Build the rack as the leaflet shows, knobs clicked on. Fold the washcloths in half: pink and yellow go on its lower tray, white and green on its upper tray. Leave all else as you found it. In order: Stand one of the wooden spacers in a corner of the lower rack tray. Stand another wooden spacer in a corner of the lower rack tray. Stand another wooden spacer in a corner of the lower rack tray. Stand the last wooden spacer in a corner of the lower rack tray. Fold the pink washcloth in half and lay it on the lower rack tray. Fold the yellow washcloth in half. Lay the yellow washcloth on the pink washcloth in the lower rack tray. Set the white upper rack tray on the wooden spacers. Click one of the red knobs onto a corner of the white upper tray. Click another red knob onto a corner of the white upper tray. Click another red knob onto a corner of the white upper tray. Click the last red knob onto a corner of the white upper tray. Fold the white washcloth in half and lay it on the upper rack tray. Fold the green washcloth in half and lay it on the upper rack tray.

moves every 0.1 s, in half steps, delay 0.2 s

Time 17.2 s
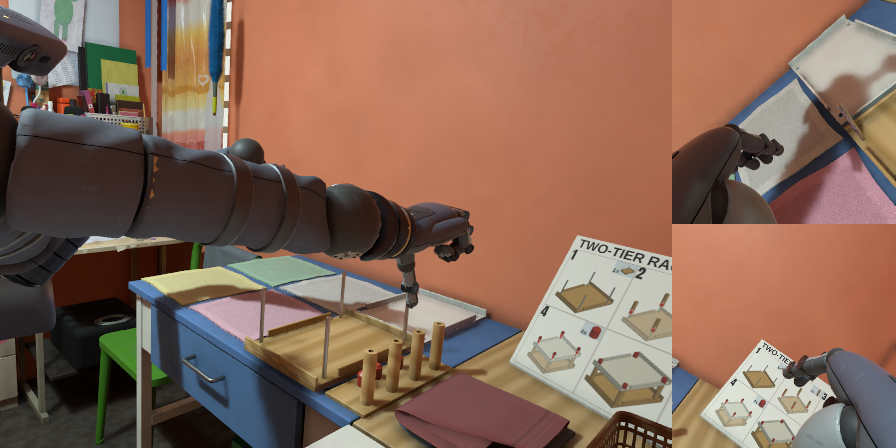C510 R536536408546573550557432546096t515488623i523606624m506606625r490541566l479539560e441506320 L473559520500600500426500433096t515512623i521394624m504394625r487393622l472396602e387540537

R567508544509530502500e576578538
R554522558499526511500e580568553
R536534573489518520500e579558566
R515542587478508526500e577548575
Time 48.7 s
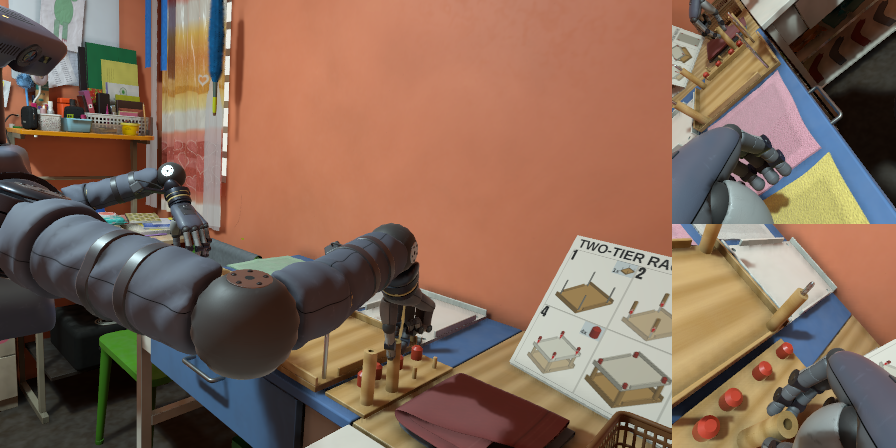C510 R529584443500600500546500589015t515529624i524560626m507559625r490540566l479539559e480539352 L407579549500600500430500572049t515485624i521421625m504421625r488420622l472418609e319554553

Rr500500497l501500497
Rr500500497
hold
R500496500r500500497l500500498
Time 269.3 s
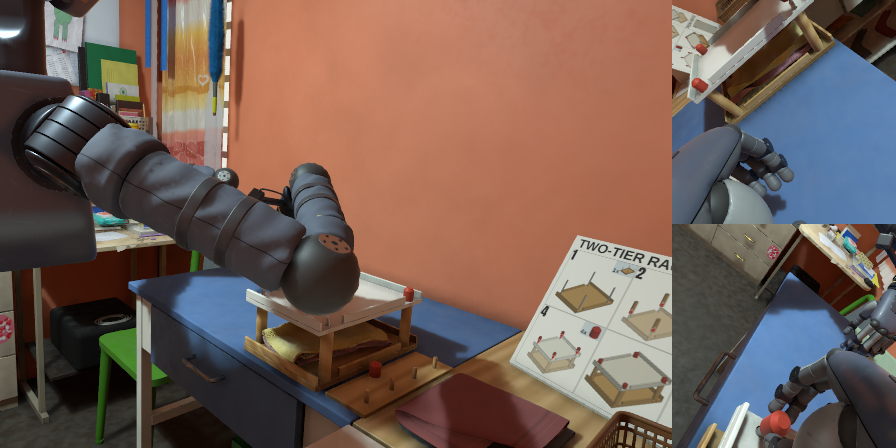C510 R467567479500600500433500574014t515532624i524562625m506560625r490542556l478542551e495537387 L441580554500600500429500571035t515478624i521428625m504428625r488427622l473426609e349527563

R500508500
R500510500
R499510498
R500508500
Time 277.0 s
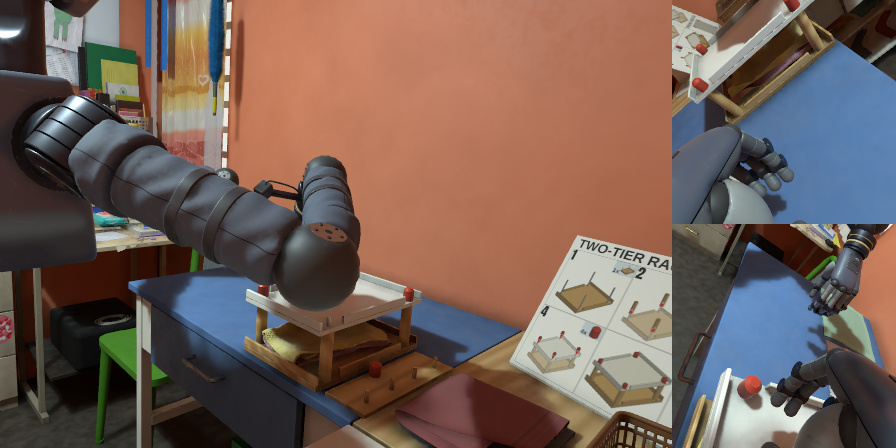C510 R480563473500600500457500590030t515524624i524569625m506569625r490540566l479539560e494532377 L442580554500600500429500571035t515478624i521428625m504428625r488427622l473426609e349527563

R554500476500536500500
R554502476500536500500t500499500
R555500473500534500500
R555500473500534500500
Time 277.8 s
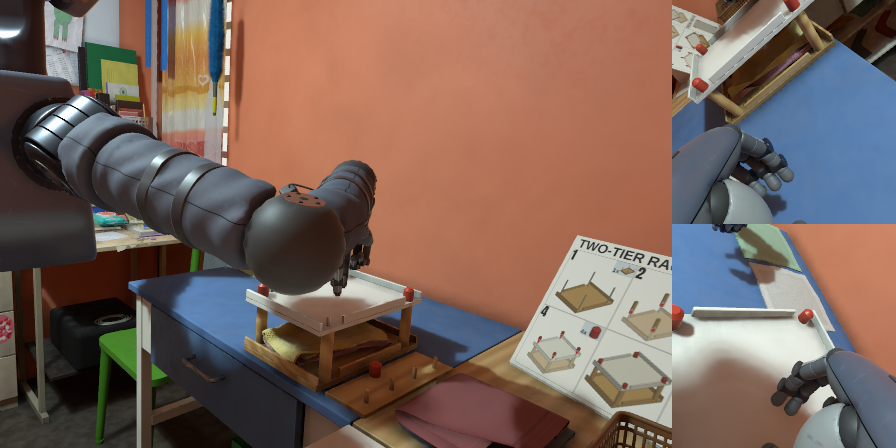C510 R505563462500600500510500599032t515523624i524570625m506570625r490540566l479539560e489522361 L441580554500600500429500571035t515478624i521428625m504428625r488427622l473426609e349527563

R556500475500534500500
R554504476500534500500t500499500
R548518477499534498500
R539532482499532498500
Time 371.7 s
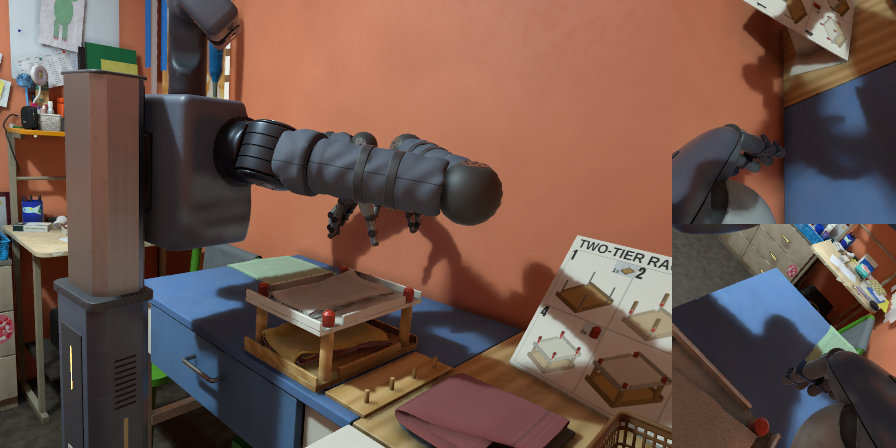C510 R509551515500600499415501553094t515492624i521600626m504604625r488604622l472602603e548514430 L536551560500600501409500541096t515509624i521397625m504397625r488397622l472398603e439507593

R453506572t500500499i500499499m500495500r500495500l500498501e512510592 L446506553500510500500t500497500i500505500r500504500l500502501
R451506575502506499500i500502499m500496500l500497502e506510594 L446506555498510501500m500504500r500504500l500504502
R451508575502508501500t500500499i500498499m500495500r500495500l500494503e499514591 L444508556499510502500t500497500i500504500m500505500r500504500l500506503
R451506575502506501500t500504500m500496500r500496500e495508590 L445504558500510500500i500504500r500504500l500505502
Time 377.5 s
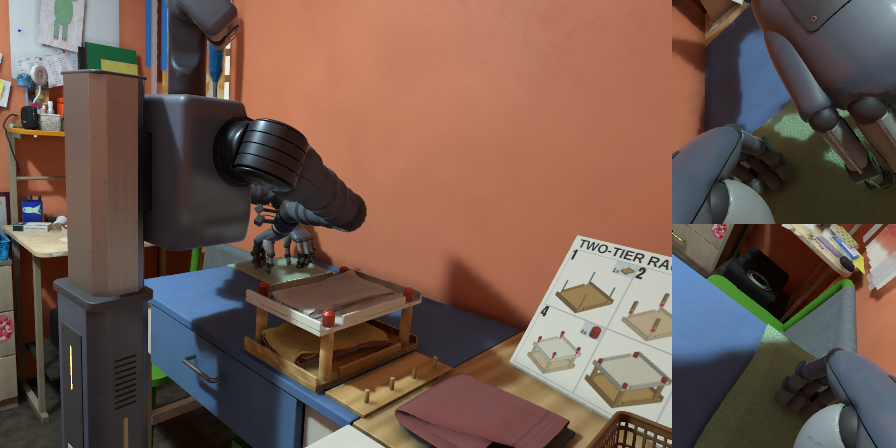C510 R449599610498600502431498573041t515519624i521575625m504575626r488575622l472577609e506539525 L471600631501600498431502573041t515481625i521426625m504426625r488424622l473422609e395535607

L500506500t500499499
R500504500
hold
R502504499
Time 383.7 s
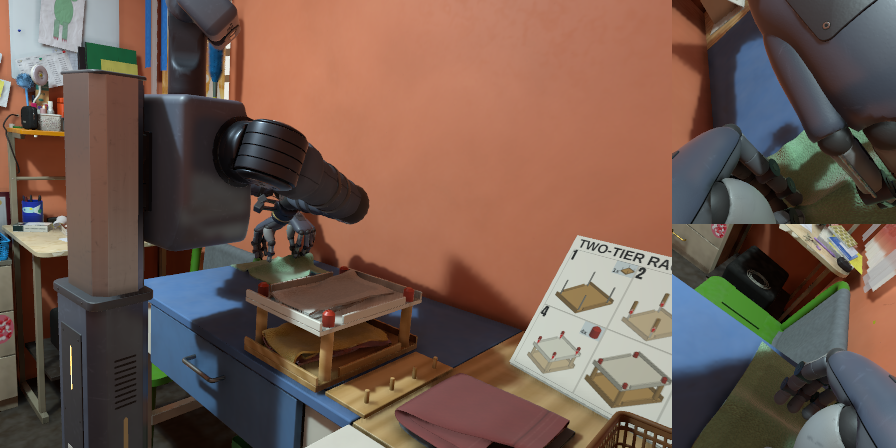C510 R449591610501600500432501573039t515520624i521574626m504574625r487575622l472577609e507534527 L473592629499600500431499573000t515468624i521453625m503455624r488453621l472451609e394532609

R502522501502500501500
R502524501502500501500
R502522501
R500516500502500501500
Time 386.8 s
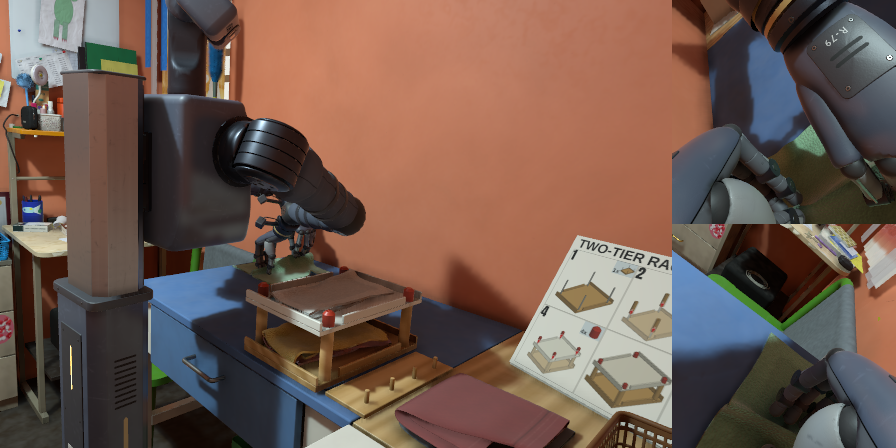C510 R450601610498600503432497573023t515523625i521560626m504561626r487561622l473561609e506541524 L473592629499600500431499573000t515468624i521453625m503455624r488453621l472451609e394532609

R501508498503500503500i500492498m500494499r500494500l500494500
R501508498503500503500m500494500r500494500l500494500
R501510498503500503500i500495499m500494500r500494500l500495500
R502508499m500494500r500495500
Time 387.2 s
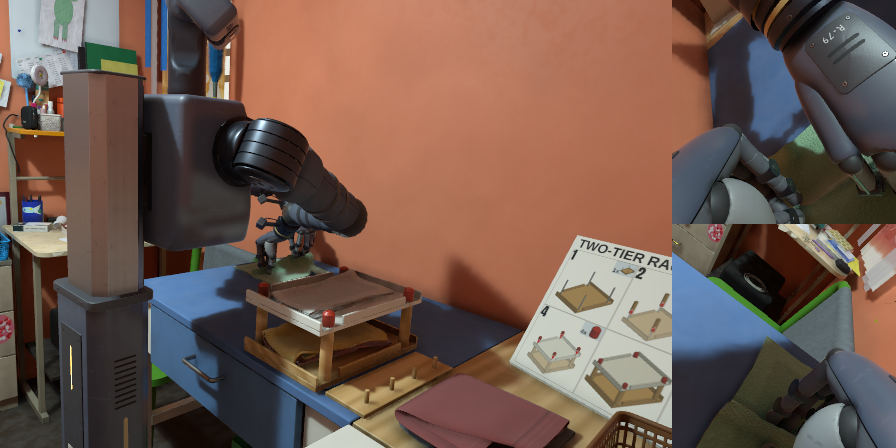C510 R450600610496600505432494573015t514522625i522551626m504554626r487554622l472554610e507542523 L473592629499600500431499573000t515468624i521453625m503455624r488453621l472451609e394532609

Rt501513498i499497499m500497498
Rt503529492i498489495m501494496
Rt505542483i497482490m501491493
Rt505544480i497481489m501490494
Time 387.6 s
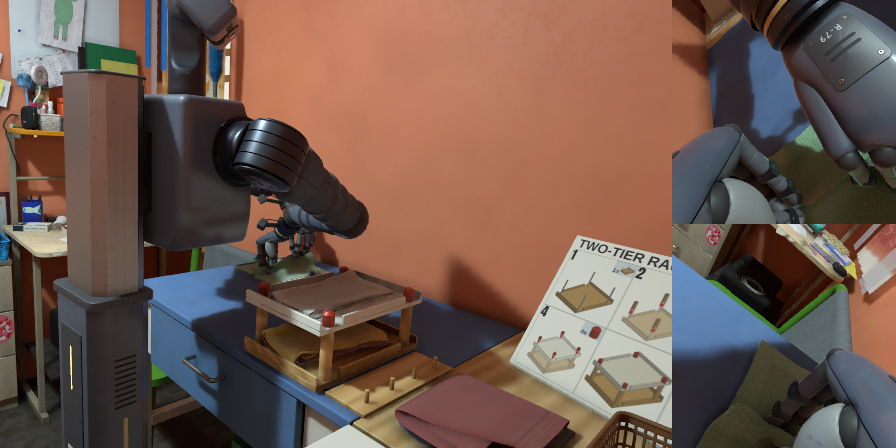C510 R450600610495600506432492573009t515524625i521546624m504549626r487548622l472549610e508542523 L473592629499600500431499573000t515468624i521453625m503455624r488453621l472451609e394532609

Rm501490495
Rm502490495
Rt505542480
Rt505542479m500489494
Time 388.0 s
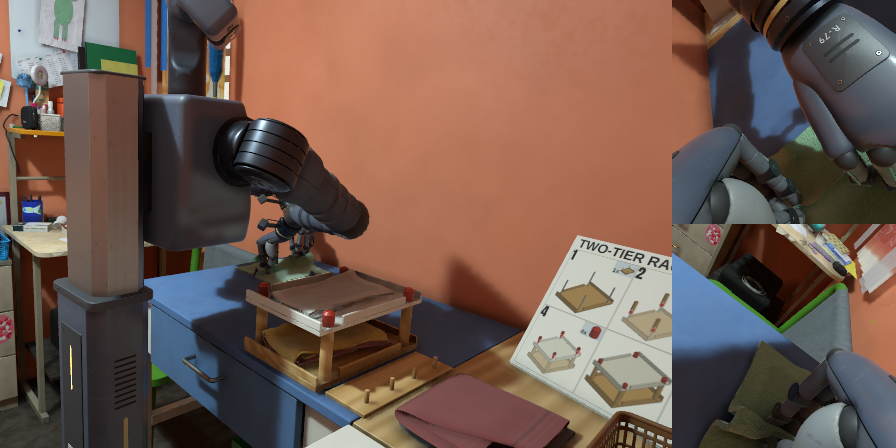C510 R450601610495600506432492573002t515529624i521545624m504547624r487547622l472549610e508542523 L473592629499600500431499573000t515468624i521453625m503455624r488453621l472451609e394532609

R498504501t505543479m501488494 L501500502
R496498501 L501496502
R496486501498498499500 L501492502500498500500
R498464499495494495500t505543479 L502482501500494500500
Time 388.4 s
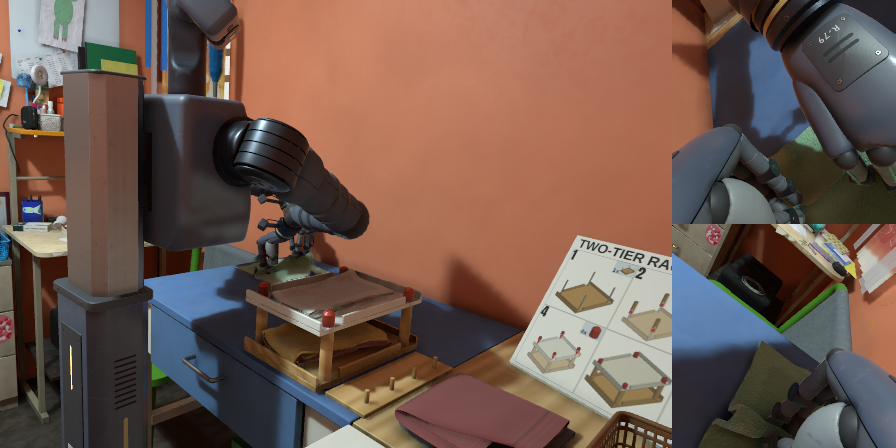C510 R450600610495600506432492573002t515530624i521546624m504547625r487547622l472549610e508542523 L473592629499600500431499573000t515468624i521453625m503455624r488453621l472451609e394532609

R499444498494492493500 L502474501500492500500
R499436498495492495500 L502466499500492500500
R499438496495494495500 L501462498500494500500
R501438496497496497500t505543478 L501456498500496500500e487472507
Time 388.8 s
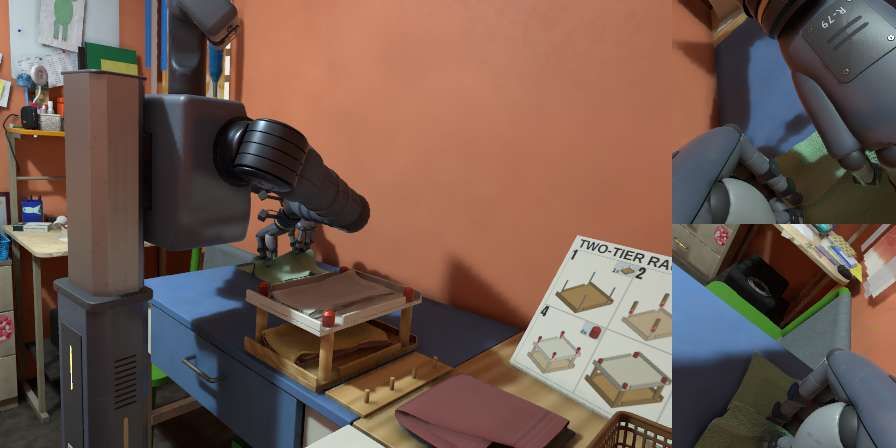C510 R450593610498600503429497570001t516530624i521547624m504546625r487547622l472549610e508538525 L473588630499600500428499570000t515468624i521453625m503455624r488453621l472451609e392530609

R501438496498496499500e512458507 L501450498500496500500e489472507
R500438492e517446508 L502444493
R501440489498498501500e519448503 L501440489500498500500
R504442484500496500500e522460496 L503440487
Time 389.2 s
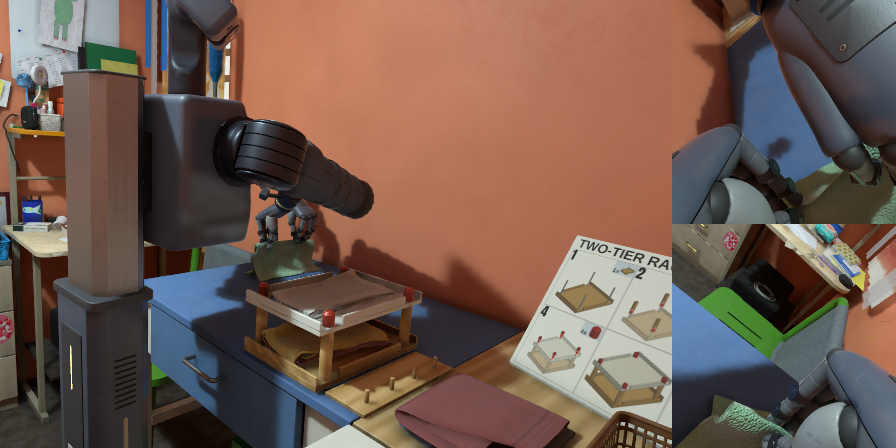C510 R450580609500600500426500567001t516530624i521547624m504546625r487547622l472549610e510530527 L474579629499600500426499567000t515468624i521453625m503455624r488453621l472451609e390525611

R507442478500496500500e523464494 L505442480500496500500
R509446473e528462489 L508444475
R511448470498496501500e529464484 L509446473500496500500
R512448468 L509450471
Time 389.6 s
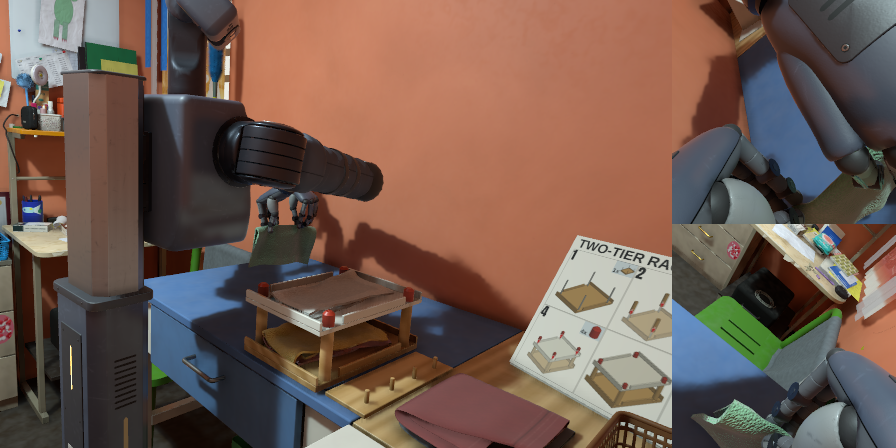C510 R451567606500600500425500566001t516530624i521547624m504546625r487547622l472549610e515520526 L474566626500600500424499565000t515468624i521453625m503455624r488453621l472451609e387520612

R510450468500496500500e525464485 L509452473500496500500
R509456471500496500500e525464483 L510458475
R510464475e516476490 L508464477500498500500
R506474484498498501500 L506476484
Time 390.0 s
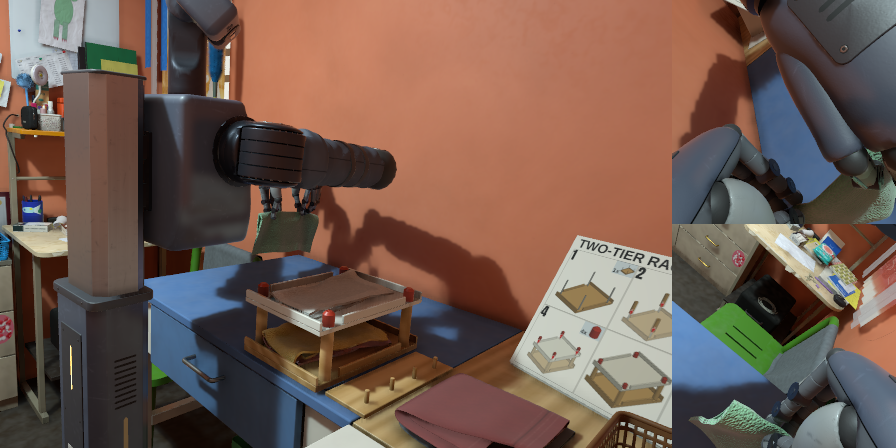C510 R453555599500600500423500564001t516530624i521547624m504546625r487547622l472549610e522512523 L476554620499600500423499563000t515468624i521453625m503455624r488453621l472451609e386516612

R504484491 L502484493
L501494498
hold
hold
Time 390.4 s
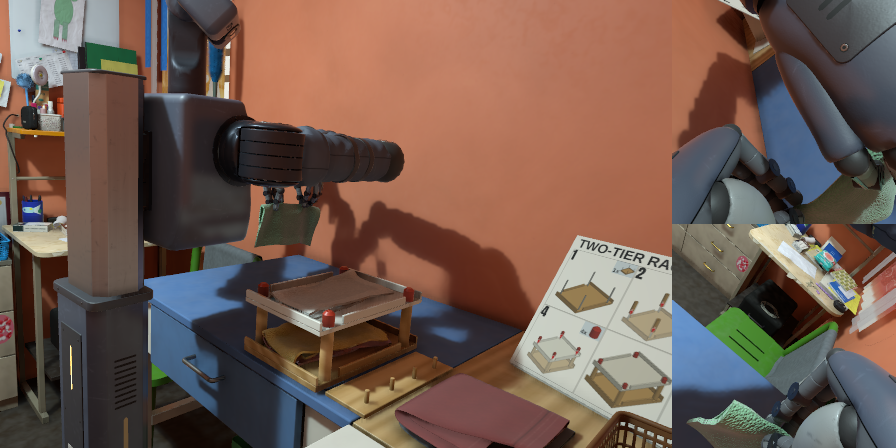C510 R455549595500600499422500563001t516530624i521547624m504546625r487547622l472549610e524508521 L478549616499600501422499562000t515468624i521453625m503455624r488453621l472451609e387513613

hold
L499500498
hold
hold
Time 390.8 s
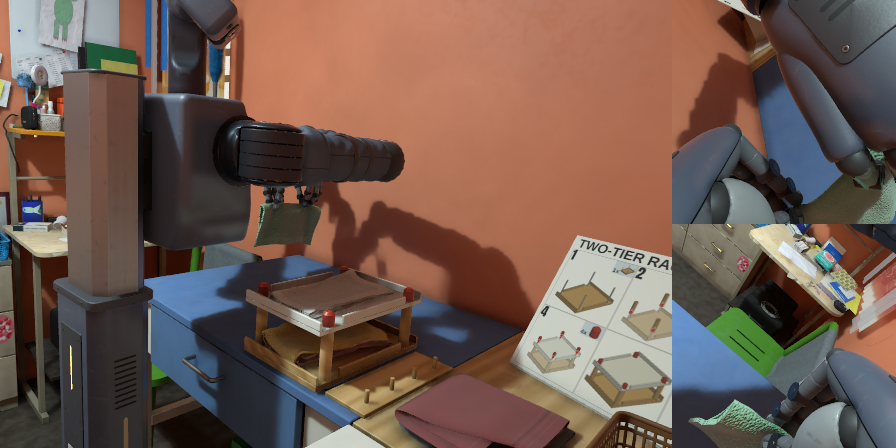C510 R455549595500600499422500563001t516530624i521547624m504546625r487547622l472549610e525508521 L478548616499600500422499563000t515468624i521453625m503455624r488453621l472451609e387513613

hold
hold
hold
hold
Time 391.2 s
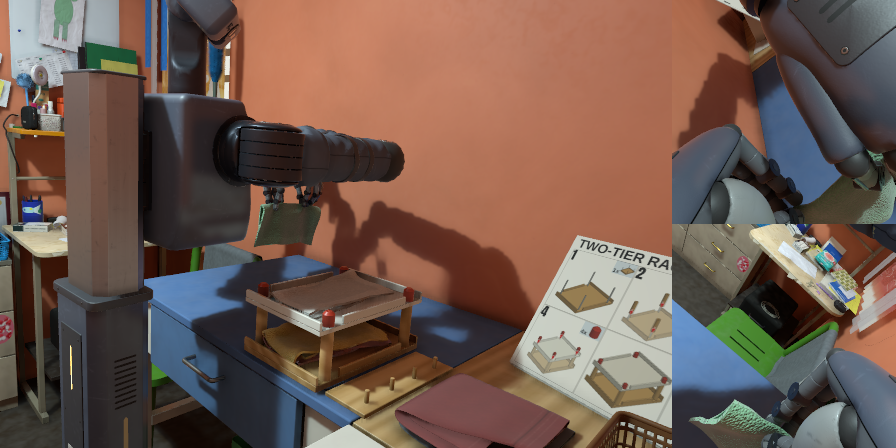C510 R455549595500600499422501563001t516530624i521547624m504546625r487547622l472549610e525508521 L478548616499600500422499563000t515468624i521453625m503455624r488453621l472451609e387513613

hold
R499498498502500499500
hold
hold
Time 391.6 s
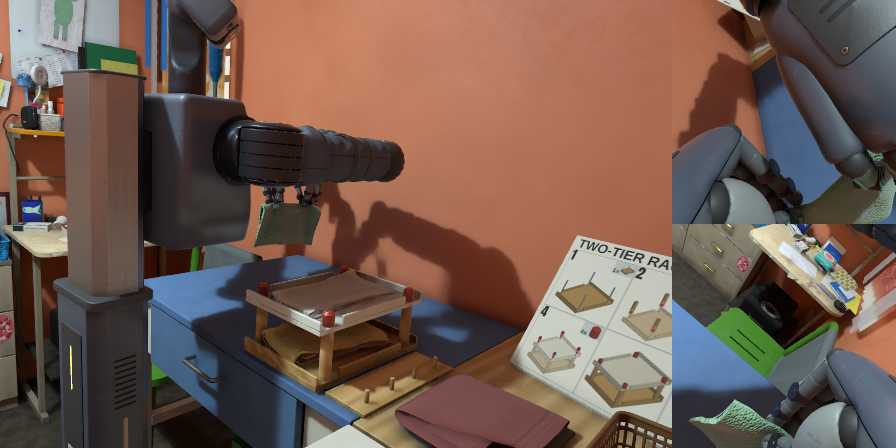C510 R455549595500600499422501563001t516530624i521547624m504546625r487547622l472549610e525508521 L478548616499600500422499563000t515468624i521453625m503455624r488453621l472451609e387513613

R500500500
hold
hold
hold
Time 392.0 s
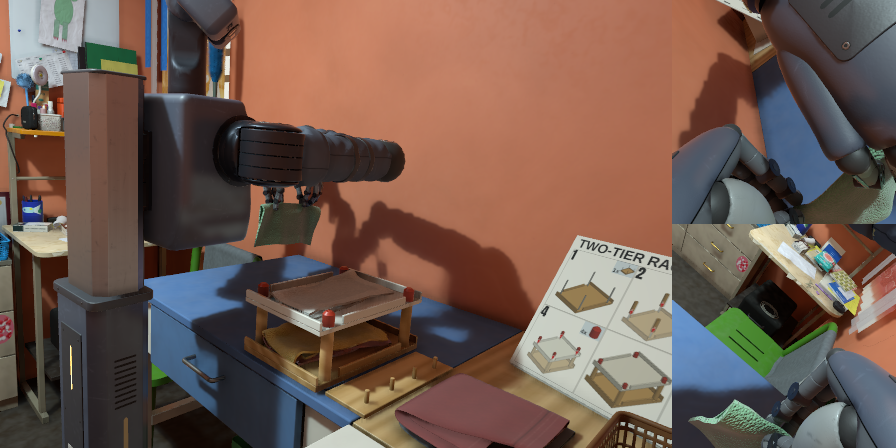C510 R455549595500600500422500563001t516530624i521547624m504546625r487547622l472549610e525508520 L478548616499600500422499563000t515468624i521453625m503455624r488453621l472451609e387513613

hold
hold
hold
hold
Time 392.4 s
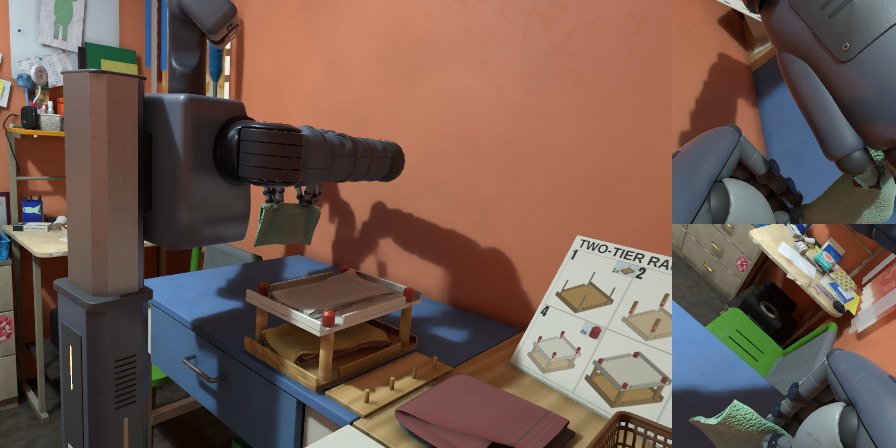C510 R455549595500600500422500563001t516530624i521547624m504546625r487547622l472549610e525508520 L478548616499600500422499563000t515468624i521453625m503455624r488453621l472451609e387513613

hold
hold
hold
R506494492 L506494492500498500500
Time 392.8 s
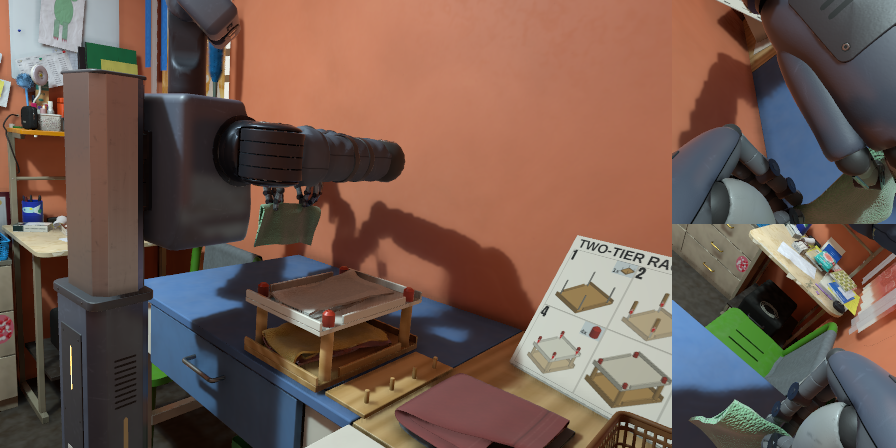C510 R455549595500600500422500563001t516530624i521547624m504546625r487547622l472549610e525508520 L478548616499600500422499563000t515468624i521453625m503455624r488453621l472451609e387513613

R513486480 L512486482
R523474463500498500500 L524476467
R534466450 L535466452
R539462444500498500500 L539462444500498500500
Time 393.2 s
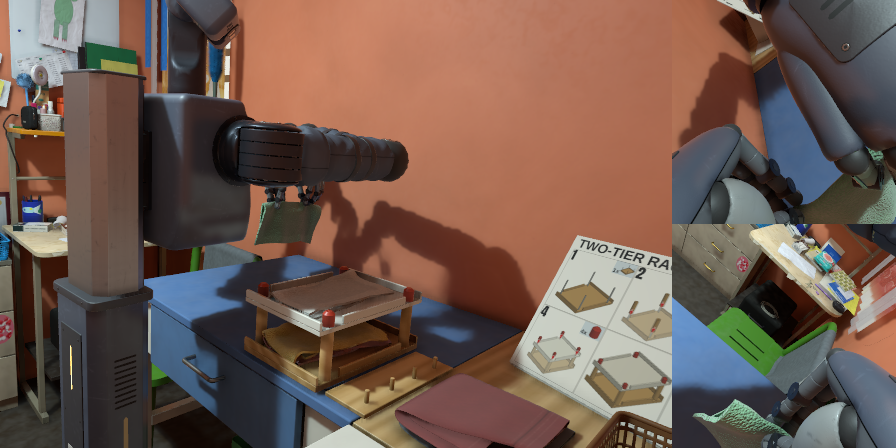C510 R457547592500600500422500562001t516530624i521547624m504546625r487547622l472549610e527508519 L479546614499600500421499562000t515468624i521453625m503455624r488453621l472451609e388513613

R541462444e539478453 L539462444e532478498
R539464444498498499500 L538466447500498500500e534474497
R539466442498496499500 L538466447
R541468442 L541470444500498500500
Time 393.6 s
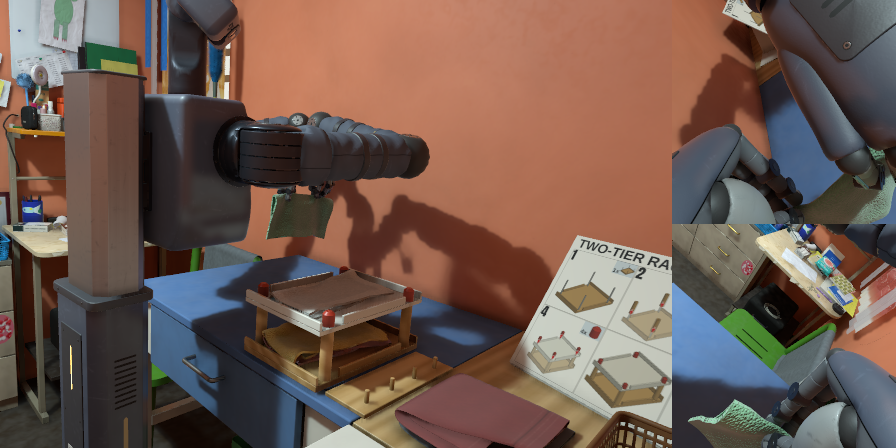C510 R466539580500600500421500561001t516530624i521547624m504546625r487547622l472549610e536504509 L488538602499600500421499561000t515468624i521453625m503455624r488453621l472451609e394509612

R543472441 L543474441
R544478439 L544478439499498498500
R544480439498498499500 L544482439
R544484439e527494437 L544486441499498498500e543482484
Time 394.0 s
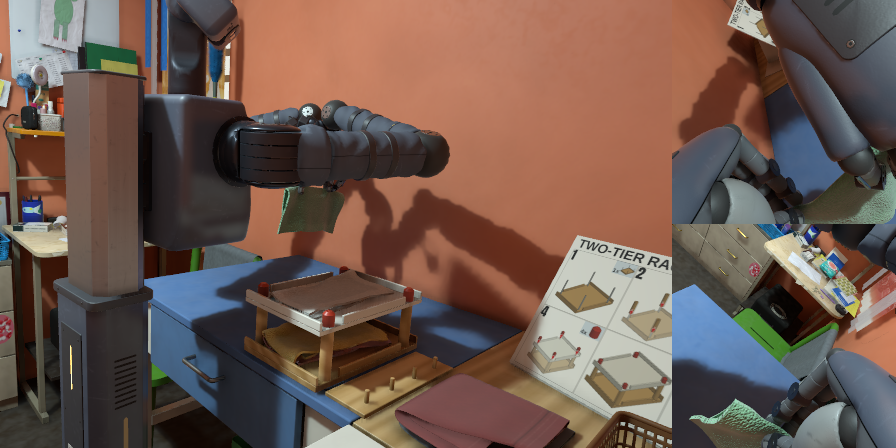C510 R475532567500600500420500560001t516530624i521547624m504546625r487547622l472549610e543502497 L497532589499600500420499560000t515468624i521453625m503455624r488453621l472451609e403505611

R544488441e524494432 L544488441
R544492439498498499500 L544490439
R546494438 L546494438499498498500
R546494438 L546496440
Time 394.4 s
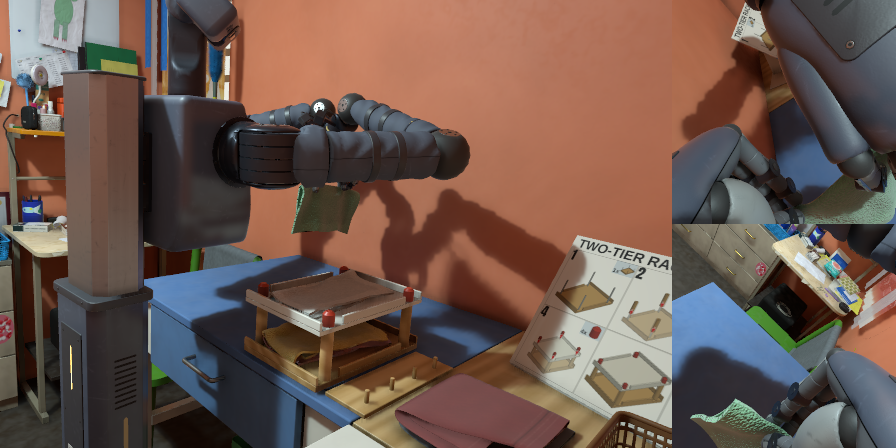C510 R485529554501600499420502559001t516530624i521547624m504546625r487547622l472549610e549502482 L507529576500600500419500559000t514468624i521453625m503455624r488453621l472451609e413502608

R546496438498500499500 L544498441499500498500e545488476
R546496438497498497500 L544496441499500496500e547484473
R544496439 L544496441
R544494439 L544496441499498498500
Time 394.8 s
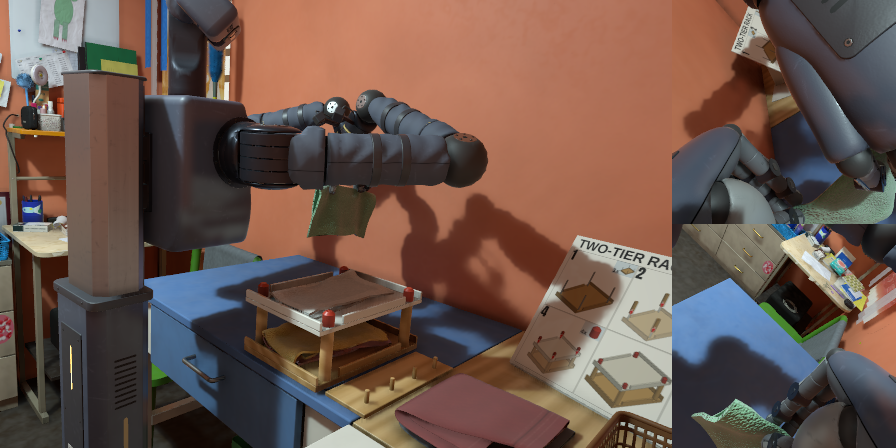C510 R495528540502600498419503559001t516530624i521547624m504546625r487547622l472549610e553503466 L517528562501600499419501558000t514468624i521453625m503455624r488453621l472451609e424500602

R546494438498500499500 L546496440
R548494438 L546496440499500498500
R546496438498498499500 L544496441
R540496446 L540496446499498496500e536484464
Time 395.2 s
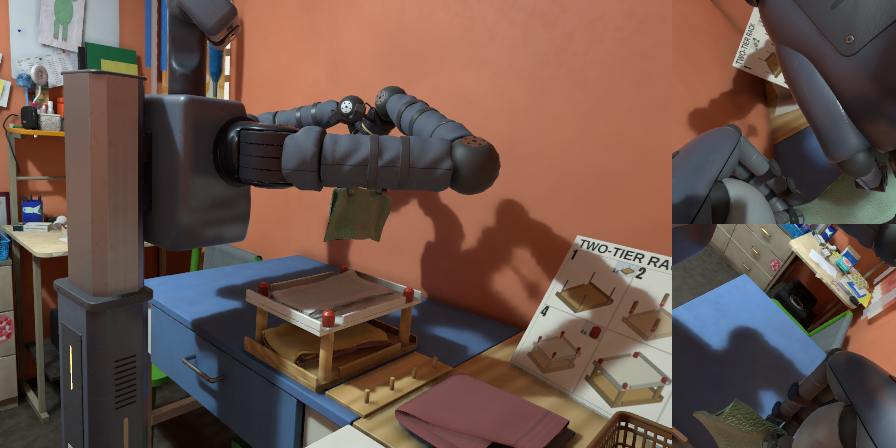C510 R504527528503600498419504558001t516530624i521547624m504546625r487547622l472549610e553505450 L526527551502600499418502558000t514468624i521453625m503455624r488453621l472451609e435498595

R533496454499500498500 L533496454e525472469
R522496467499500496500 L523496469499500498500e516470475
R511498480 L512498482e512478482
R506500492 L505500495
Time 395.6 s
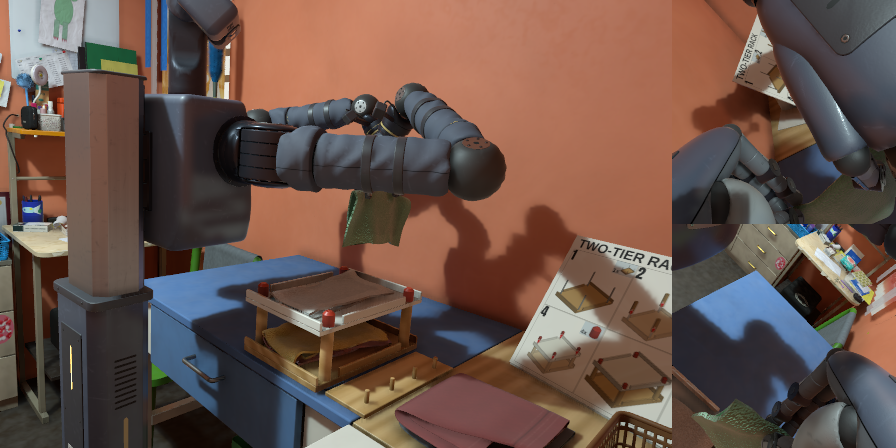C510 R514526515504600498418505558001t516530624i521547624m504546625r487547622l472549610e550505435 L536527537503600498418504557000t514468624i521453625m503455624r488453622l472451609e444494586

R502500499
L501500502
hold
hold
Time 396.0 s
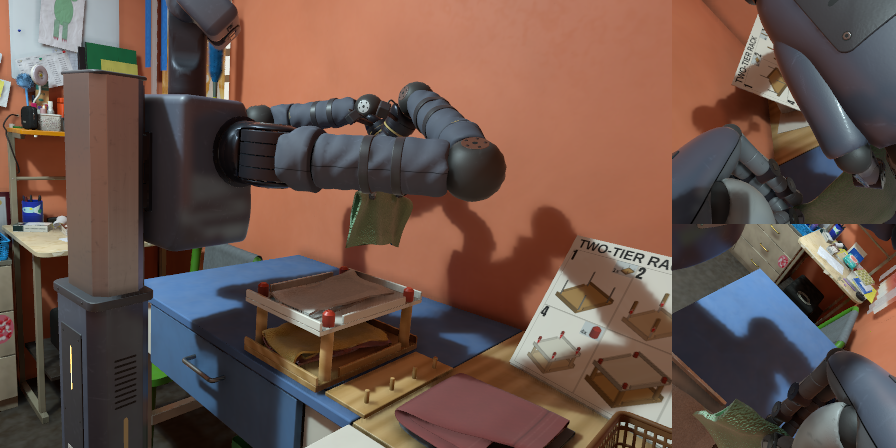C510 R516526513505600497418506557001t516530624i521547624m504546625r487547622l472549610e549505432 L537527536503600498418504557000t514468624i521453625m503455624r488453622l472451609e445491584

hold
hold
hold
hold
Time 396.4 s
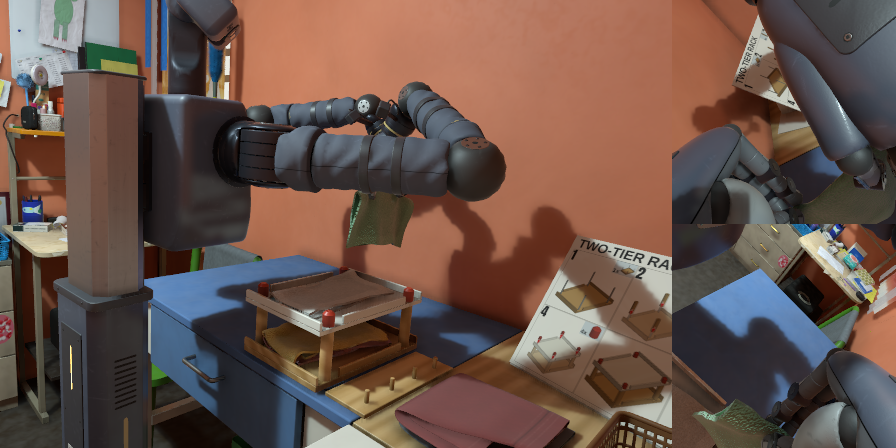C510 R516526513505600497418506557001t516530624i521547624m504546625r487547622l472549610e549505432 L537527536504600498418504557000t514468624i521453625m503455624r488453622l472451609e445491584

hold
hold
hold
hold
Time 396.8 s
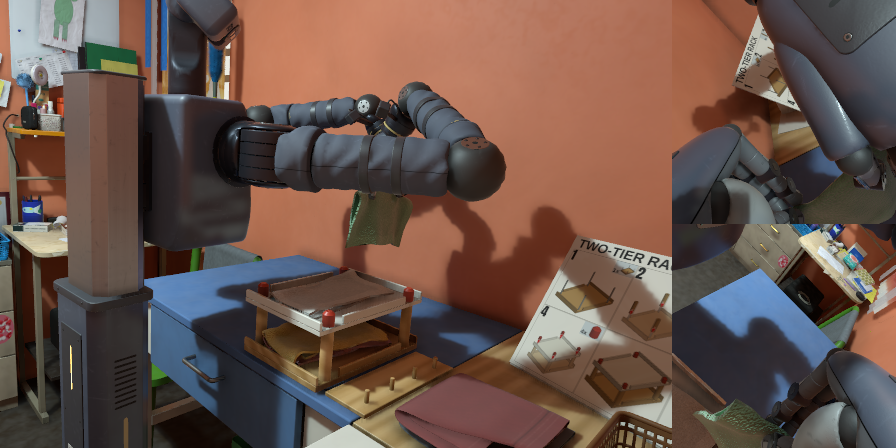C510 R516526513505600497418506557001t516530624i521547624m504546625r487547622l472549610e549505432 L537527536504600498418504557000t514468624i521453625m503455624r488453622l472451609e445491584

hold
hold
hold
hold
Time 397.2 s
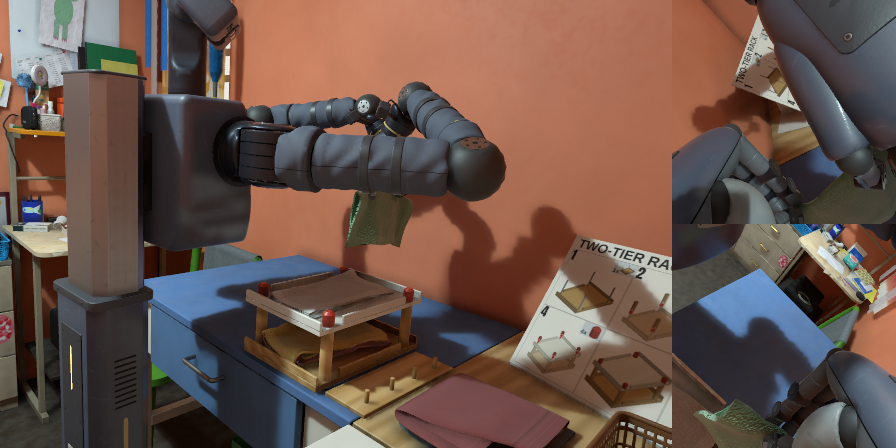C510 R516526513505600497418506557001t516530624i521547624m504546625r487547622l472549610e549505432 L537527536504600498418504557000t514468624i521453625m503455624r488453622l472451609e445491584

hold
hold
B498500499
B489500493
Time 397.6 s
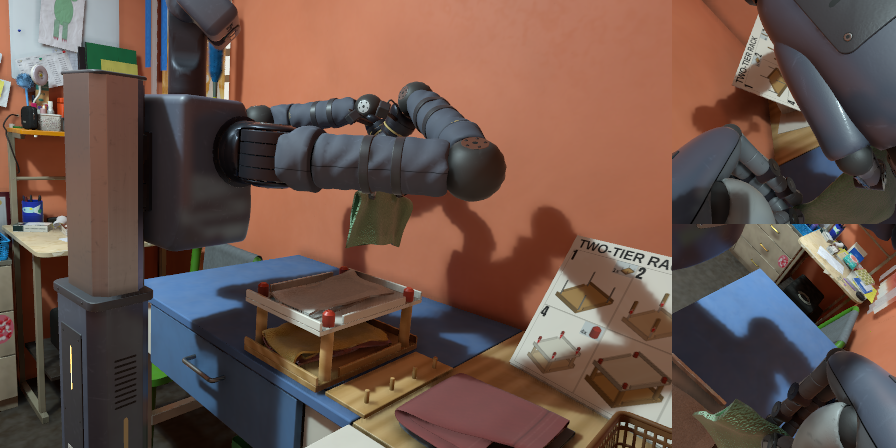C510 R516526513505600497418506557001t516530624i521547624m504546625r487547622l472549610e549505432 L537527536504600498418504557000t514468624i521453625m503455624r488453622l472451609e445491584

B475500484
R494496491500500500500 B461501474
B451502467
L493494487 B446502465
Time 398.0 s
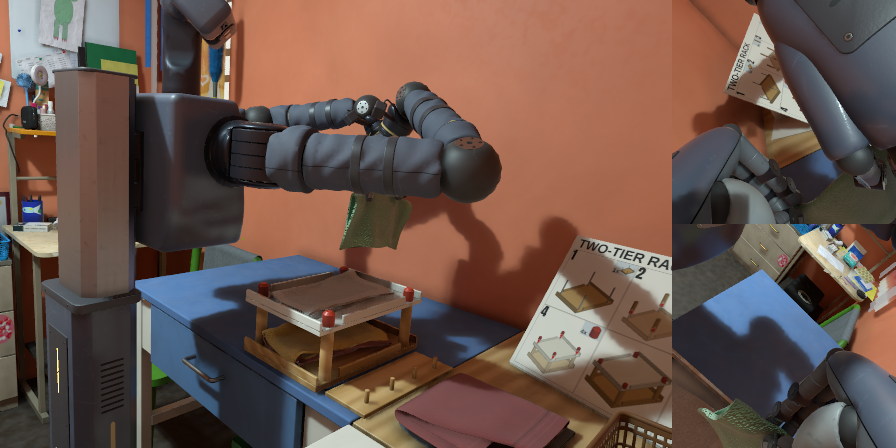C510 R513527506504600496420506560001t516530624i521546624m504546625r487547622l472549610e545505426 L535527528503600497420504560000t515468624i521453625m503455624r488453621l472451609e444491579

R497498495 B447502468
R501500504 B453501472
B464501478
B478500486
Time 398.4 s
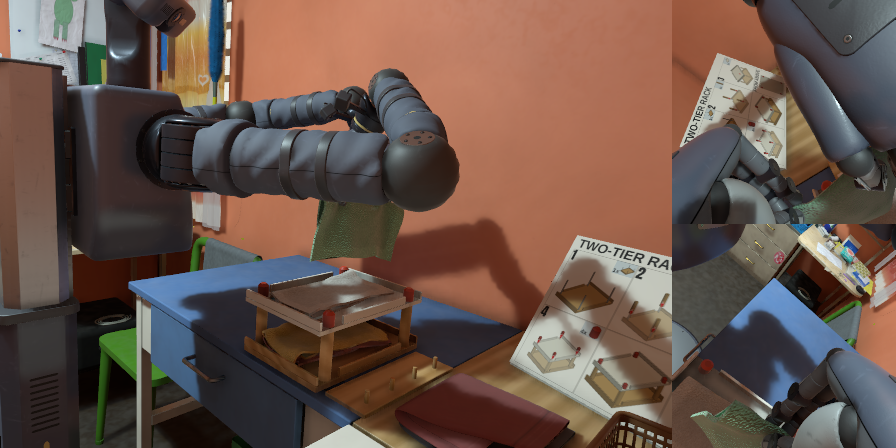C510 R498526476504600496427506568001t516530624i521546624m504546625r487547622l472549610e523505396 L522526496503600498427504568000t515468624i521452625m503455624r488453622l472451609e439491559

R503502505 L503502505
hold
hold
hold
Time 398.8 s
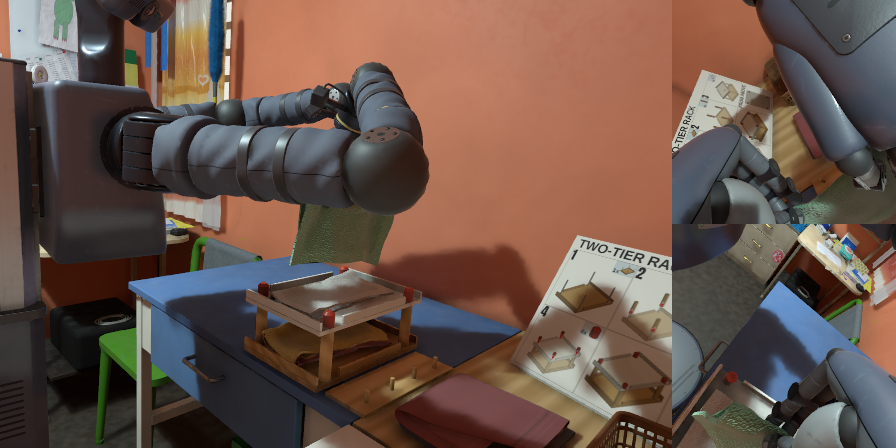C510 R492526468504600496429506570001t516530624i521546624m504546625r487547622l472549610e512505383 L517526486503600498429504570000t515468624i521452625m503455624r488453622l472451609e435491550

hold
L497498497
hold
hold
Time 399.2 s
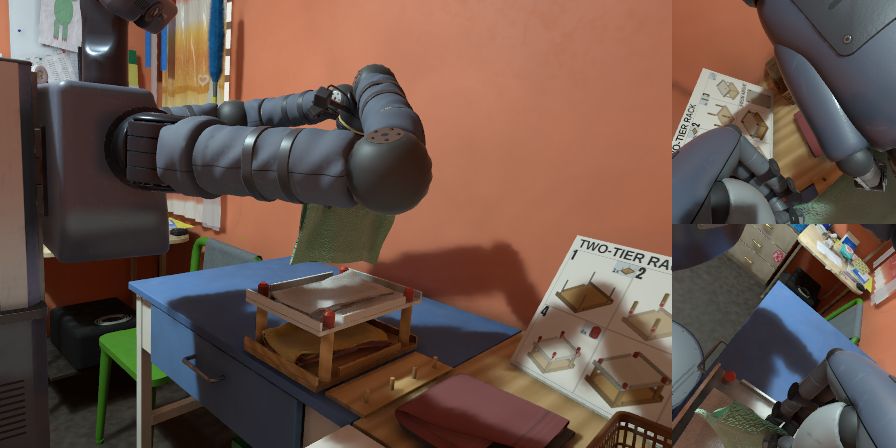C510 R492526469504600496429506570001t516530624i521546624m504546625r487547622l472549610e512505384 L518526487503600497429504570000t515468624i521452625m503455624r488453621l472451609e435491551

hold
hold
hold
hold
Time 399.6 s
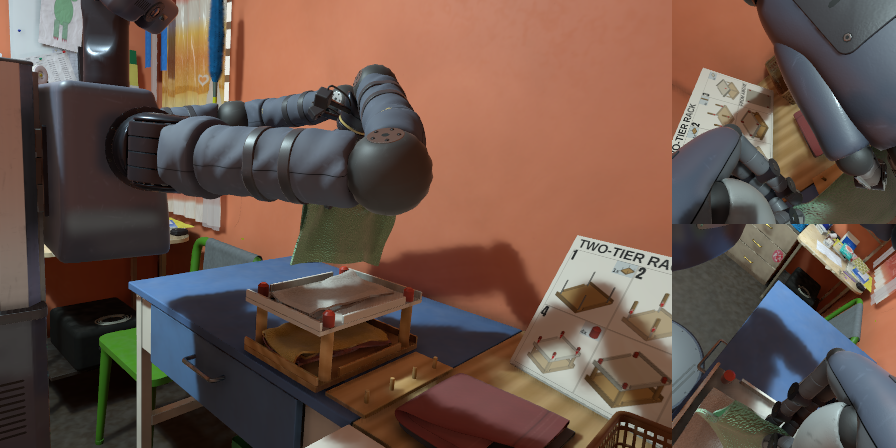C510 R493526469504600496429506570001t516530624i521546624m504546625r487547622l472549610e512505383 L518527488503600497429504570000t515468624i521452625m503455624r488453622l472451609e435491551

hold
hold
hold
hold
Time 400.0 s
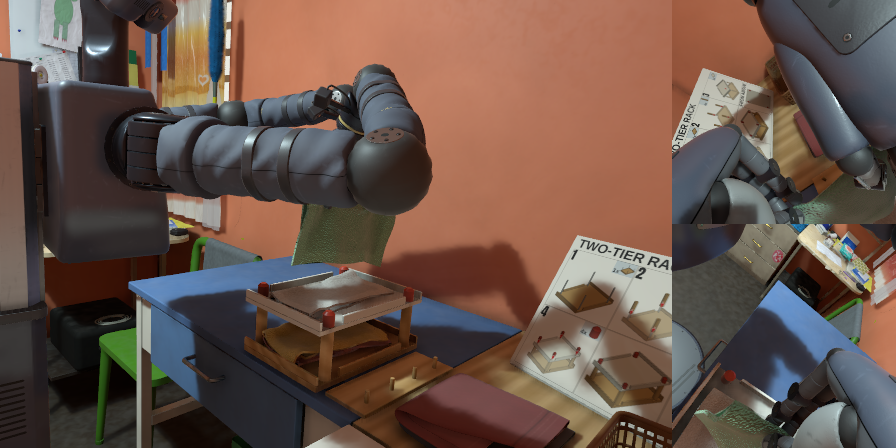C510 R493526469504600496429506570001t516530624i521546624m504546625r487547622l472549610e512505383 L518527487503600497429504570000t515468624i521452625m503455624r488453622l472451609e435491551

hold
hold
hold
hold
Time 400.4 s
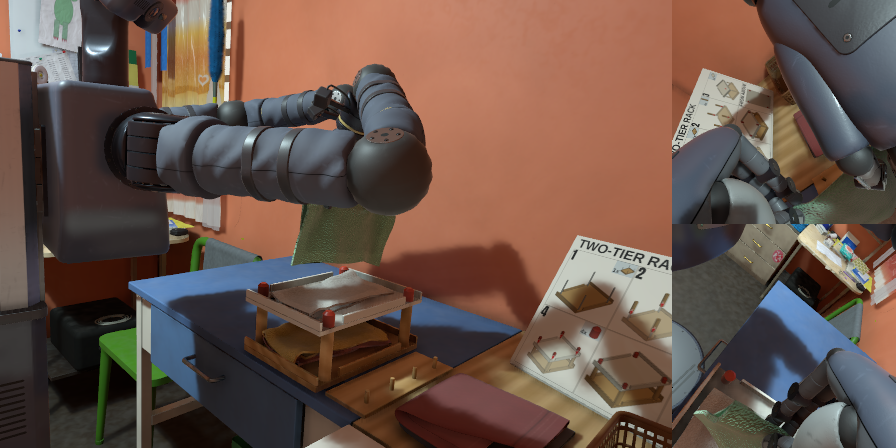C510 R493526469504600496429506570001t516530624i521546624m504546625r487547622l472549610e512505383 L518527487503600497429504570000t515468624i521452625m503455624r488453621l472451609e435491551

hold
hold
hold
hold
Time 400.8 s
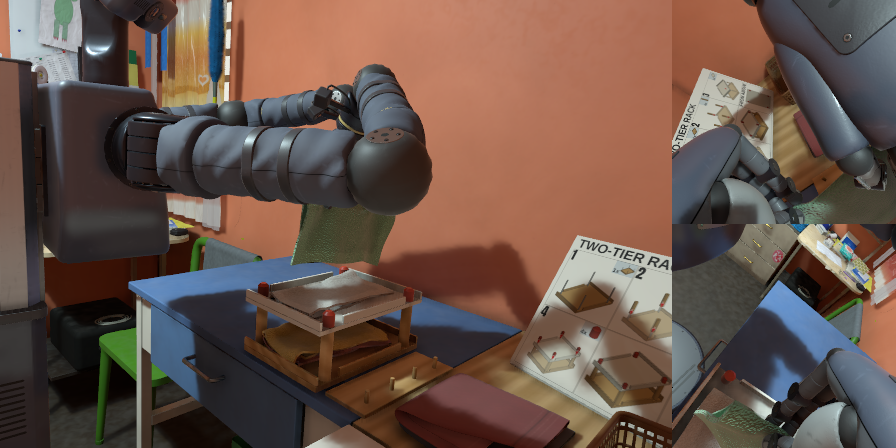C510 R493526469504600496429506570001t516530624i521546624m504546625r487547622l472549610e512505383 L518527487503600497429504570000t515468624i521452625m503455624r488453621l472451609e435491551

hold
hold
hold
R503502497 L501500498
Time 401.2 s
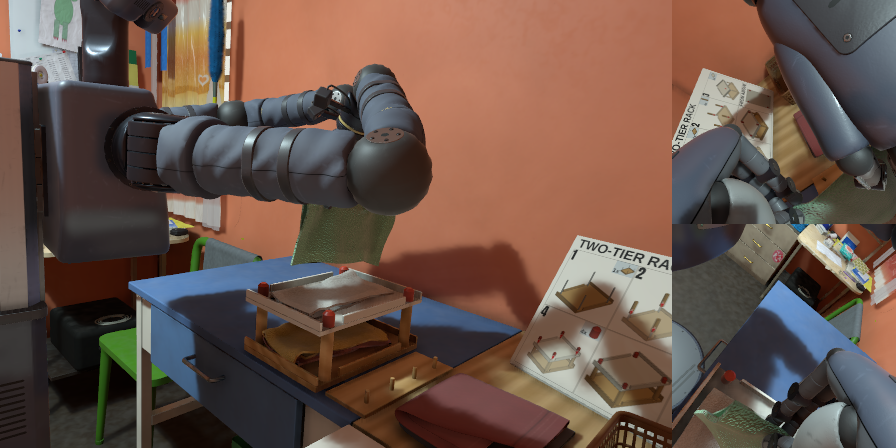C510 R493526469504600496429506570001t516530624i521546624m504546625r487547622l472549610e512505383 L518527487503600497429504570000t515468624i521452625m503455624r488453621l472451609e435491551

R506506492498500499500 L506502492498500499500e499492496
R512510484495500497500 L512506484497500497500e503486489
R520514480495500495500 L518508481497500495500
R521516478496500493500 L519508478494500493500
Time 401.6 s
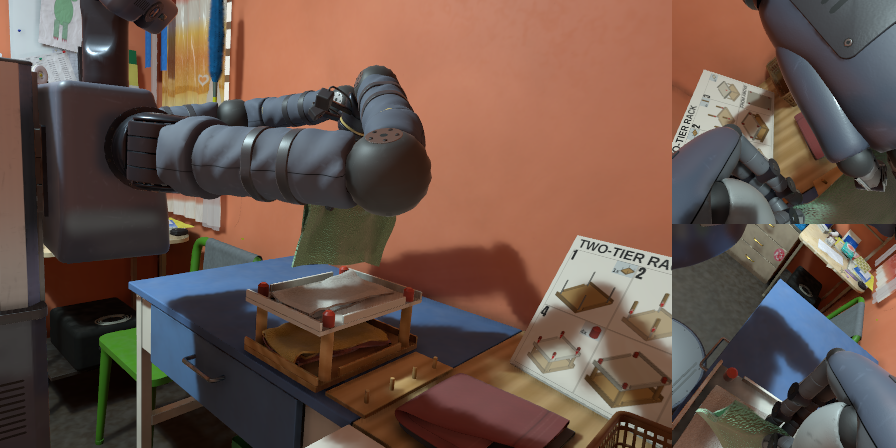C510 R494527468504600495429507570001t516530624i521546624m504546625r487547622l472549610e512506383 L519527486504600496429506570000t515468624i521452625m503455624r488453621l472451609e436491550

R521518478494502493500 L519510478494500493500
R520522480494500493500 L518516481495502495500
R516524483494500493500 L516520483495502495500
R513528486495500495500 L513524486494500493500
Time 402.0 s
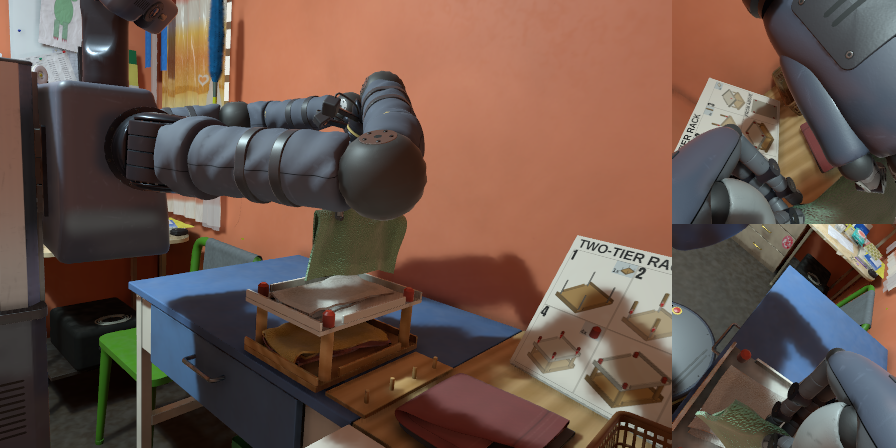C510 R499531463509599490430513570001t516530624i521546624m504546625r487547622l472549610e510506380 L523529481508599492430511570000t515468624i521452625m503455624r488453621l472451609e438492547

R512530489495500495500 L509528487494500493500
R508528492495500495500 L508528492495500495500
R504526493497500495500 L507524494497500495500
R503518495497500497500 L503518497
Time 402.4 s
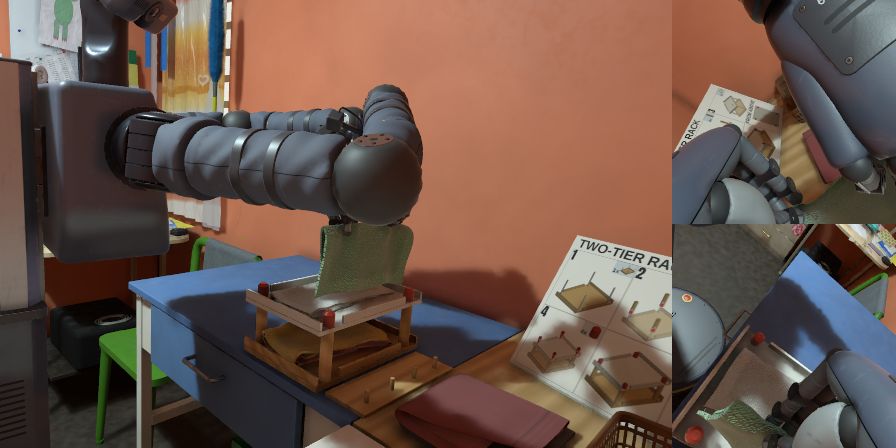C510 R502537460513598486430519569001t516530624i521546624m504546625r487547622l472549610e508507377 L526535478512599488431517570000t515468624i521452625m503455624r488453622l472451609e439497546

R501510498 L501510498498500499500
R502504499499500498500
hold
L500500500
